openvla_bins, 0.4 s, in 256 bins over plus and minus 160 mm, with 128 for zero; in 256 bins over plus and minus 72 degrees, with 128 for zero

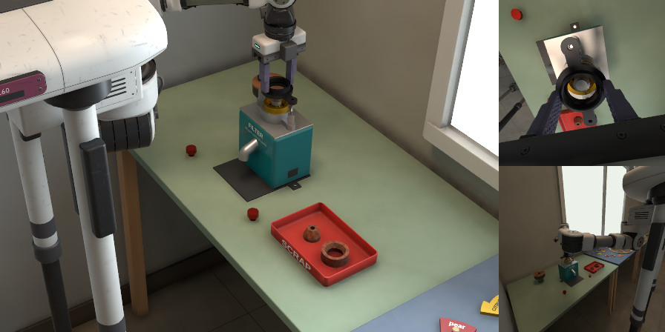R 62 -187 1846, -2 80 60, 83 -32 45, 57. Base. Camera 1212, 2 -79 -61

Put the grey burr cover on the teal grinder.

127 133 131 128 129 129 110 128 128 128
